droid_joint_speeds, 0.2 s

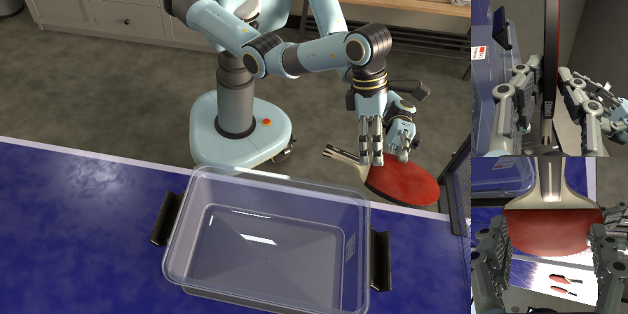R joints 94 -9 48 -7 -103 151, 777 -158 224, 47 -3 -88, -49 82 -29, 80. L joints 66 -14 40 98 -42 -4, 807 -83 162, 59 -76 27, -10 26 96, 14. Torso joints 221. Camera 1048 -696 885, -51 34 -79, 55 84 1

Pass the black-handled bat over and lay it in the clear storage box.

[0.00, 0.00, 0.00, 0.00, 0.00, 0.00, 0.24, 0.02, 0.00, -0.04, 0.03, 0.00, -0.03, 0.99, 0.000]
